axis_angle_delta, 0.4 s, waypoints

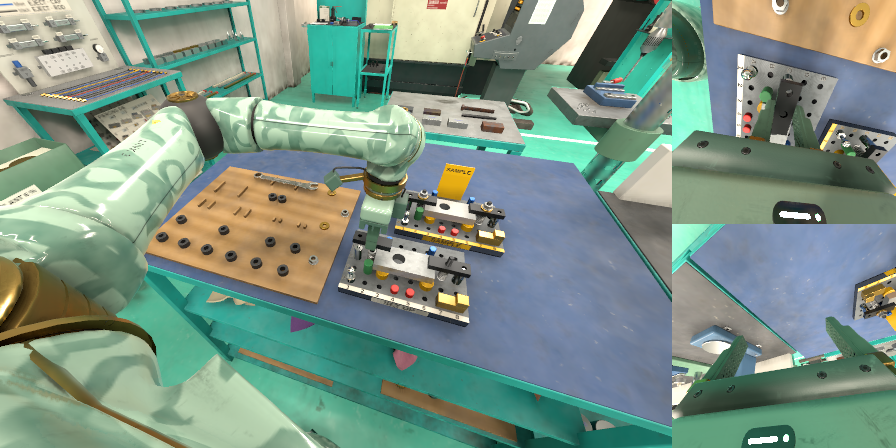R 533 -305 1059, 48 0 -87, 0 100 1, 110. L 472 157 954, -2 2 -100, 97 26 -2, 26. Base. Camera 156 44 1323, 59 38 -71, 54 -84 0

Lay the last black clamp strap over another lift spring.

right position: 0.0 0.0 0.0; rotation: -0.54 0.84 0.02 0.4
left position: 0.1 -0.2 -1.4; rotation: 0.51 0.86 0.00 2.3; gripper: 0.0
base: 0.0 0.0 0.0
